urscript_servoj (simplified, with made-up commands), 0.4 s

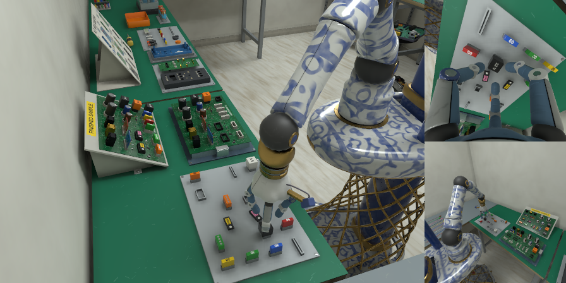R joints -42 39 -5 97 4 44 27, 444 308 71, 0 0 -100, 99 16 0, 43, tips 0 -30 146, 26 15 147, -26 15 146. Torso joints 536. Base. Camera 632 792 697, -10 -78 -62, -99 14 -2
servoj([-0.7360, 0.6796, -0.0785, 1.6919, 0.0647, 0.7704, 0.4713])
rq_move(177)
set_thumb([0.000, -0.030, 0.146])
set_index([0.026, 0.015, 0.147])
set_middle([-0.026, 0.015, 0.146])
set_torso([0.536])
set_base([0.000, 0.000, 0.0000])

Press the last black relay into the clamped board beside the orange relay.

servoj([-0.7325, 0.6927, -0.0730, 1.6931, 0.0704, 0.7501, 0.4678])
rq_move(176)
